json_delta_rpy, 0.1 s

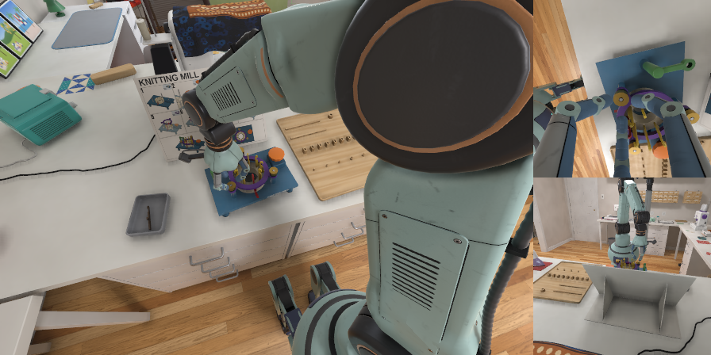R 390 196 148, -1 1 -100, 80 -60 -1, 32, tips 0 -25 147, 20 12 147, -21 12 147. Camera 49 189 642, 53 -16 -83, -30 -96 0

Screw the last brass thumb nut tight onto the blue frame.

{"arm": {"position": {"x": -0.1, "y": -0.1, "z": -2.8}, "grip": 0.25}}
